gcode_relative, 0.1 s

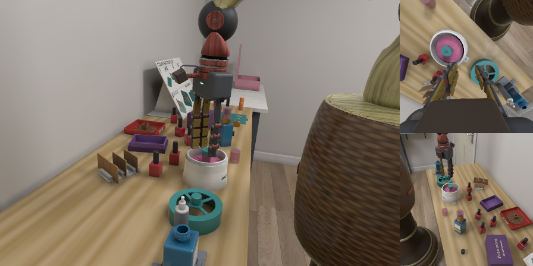R 401 150 141, 1 0 -100, -91 41 -1, 46. Base. Camera 94 646 382, 52 -78 -34, -82 -57 7

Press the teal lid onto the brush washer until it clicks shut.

G91 G1 X-7.9 Y17.3 Z-1.4 A-0.2 B-0.1 C11.2 S46.1
